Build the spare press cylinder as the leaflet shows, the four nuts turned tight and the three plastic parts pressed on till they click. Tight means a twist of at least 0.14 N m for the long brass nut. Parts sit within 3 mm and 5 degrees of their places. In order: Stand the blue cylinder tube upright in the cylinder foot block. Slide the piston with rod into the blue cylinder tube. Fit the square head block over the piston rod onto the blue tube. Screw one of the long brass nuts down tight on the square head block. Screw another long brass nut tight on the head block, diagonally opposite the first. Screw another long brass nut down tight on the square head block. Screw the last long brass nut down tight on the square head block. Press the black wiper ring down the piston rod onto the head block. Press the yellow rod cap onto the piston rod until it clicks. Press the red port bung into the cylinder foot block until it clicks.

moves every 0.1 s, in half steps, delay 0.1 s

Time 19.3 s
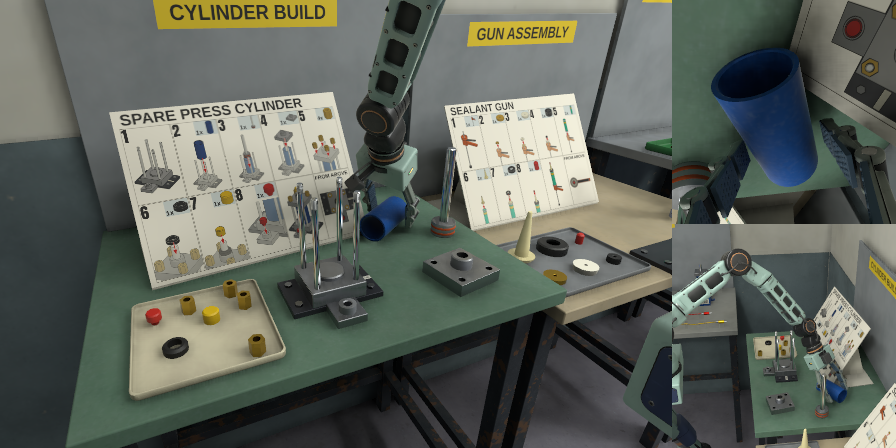C526 R527592453514586550416483552077e535469361

R500500500
hold
hold
hold
hold
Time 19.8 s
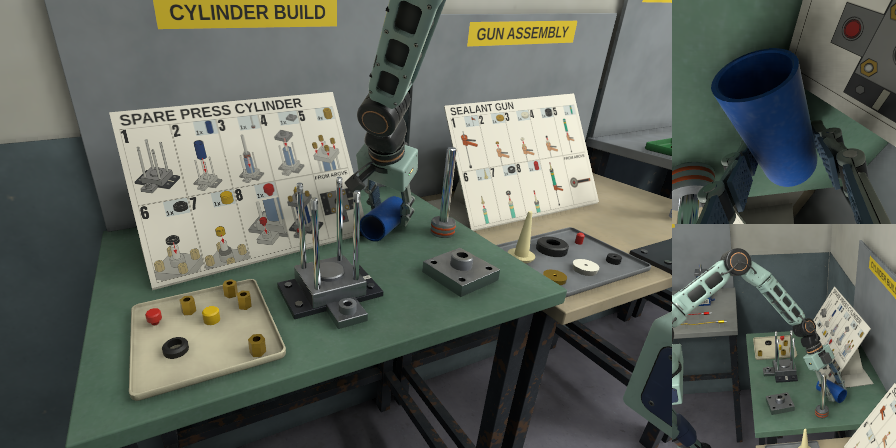C526 R527592453513585550416482552056e535469360

hold
R500500500500500500490
hold
hold
hold
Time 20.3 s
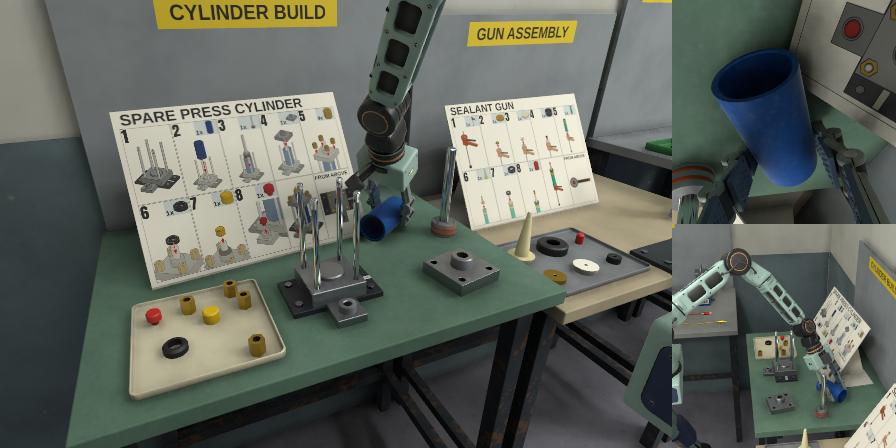C526 R527592453513585550416482552056e535469360

hold
R500472500
R501446499
R502436493497504508500
R503446486494512517500
